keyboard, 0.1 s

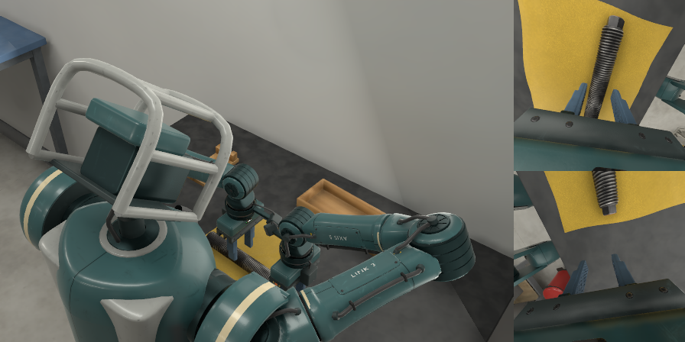R 83 981 764, -1 100 0, 65 1 76, 44. L -32 995 912, -1 100 0, -66 -1 -75, 44. Base. Camera 1050, 0 64 77, 100 -1 0

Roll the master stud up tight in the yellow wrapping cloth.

R> a12 f1 w5 L> a19 r2 w1
